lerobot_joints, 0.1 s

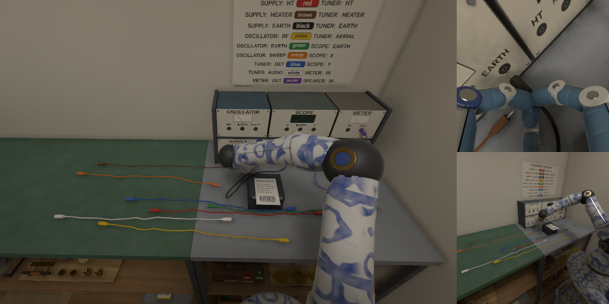R joints 22 45 58 103 82 -63 73, 658 75 48, 65 -33 -69, -76 -27 -59, 0, tips 0 -8 131, 8 2 134, -8 2 134. Torso joints 384. Base. Head 1 39. Camera 26 153 619, 78 2 -63, 2 -100 0
{"j1.pos": 21.8, "j2.pos": 45.3, "j3.pos": 58.4, "j4.pos": 102.7, "j5.pos": 81.8, "j6.pos": -63.1, "j7.pos": 72.6, "grip.pos": 0, "thumb_x.pos": 0.0, "thumb_y.pos": -7.8, "thumb_z.pos": 130.6, "index_x.pos": 7.9, "index_y.pos": 1.9, "index_z.pos": 134.1, "middle_x.pos": -8.2, "middle_y.pos": 2.0, "middle_z.pos": 134.1, "t1.pos": 383.5, "forward.pos": 0.0, "left.pos": 0.0, "turn_left.pos": 0.0, "pan.pos": 1.1, "tilt.pos": 39.0}

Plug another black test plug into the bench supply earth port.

{"j1.pos": 21.5, "j2.pos": 45.7, "j3.pos": 58.2, "j4.pos": 101.8, "j5.pos": 81.8, "j6.pos": -63.1, "j7.pos": 72.1, "grip.pos": 7, "thumb_x.pos": 0.0, "thumb_y.pos": 3.8, "thumb_z.pos": 122.0, "index_x.pos": -16.0, "index_y.pos": -9.0, "index_z.pos": 111.8, "middle_x.pos": 14.7, "middle_y.pos": -8.1, "middle_z.pos": 112.5, "t1.pos": 383.5, "forward.pos": 0.2, "left.pos": 0.0, "turn_left.pos": 0.0, "pan.pos": 1.1, "tilt.pos": 39.1}
